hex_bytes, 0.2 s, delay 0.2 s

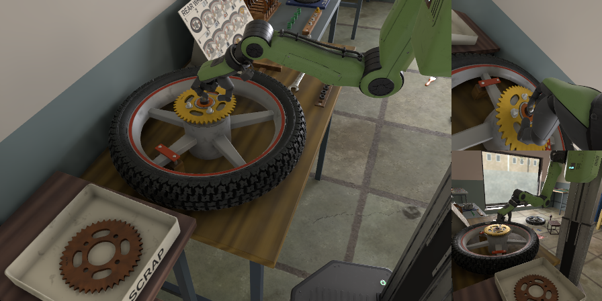R -66 587 797, -5 99 12, -96 -8 27, 13, tips 17 27 106, 17 67 108, 6 44 74, -10 41 66. Base. Camera 777, -4 70 71, 100 6 0

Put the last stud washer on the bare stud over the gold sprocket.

6506CD8297867C287CDC1800800800800800800800800800800800800800800800
